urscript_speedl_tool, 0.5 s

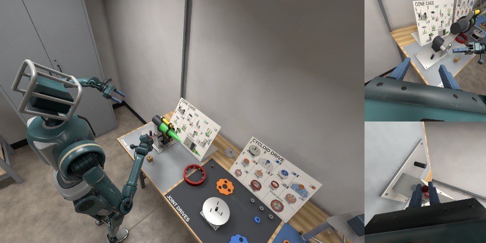R -185 954 866, 5 44 90, -38 -82 43, 16. L -406 788 1090, 81 58 -5, -7 1 -100, 74. Base. Camera 1088, 3 67 74, 100 -5 0

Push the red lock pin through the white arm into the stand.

speedl(in_tool([-0.046, 0.000, 0.035, 0.00, 0.00, 0.00]), a=5) # right
rq_move(236) # right
speedl(in_tool([0.000, 0.000, 0.000, 0.00, 0.00, 0.00]), a=5) # left
rq_move(84) # left
set_base([0.000, 0.000, 0.000])
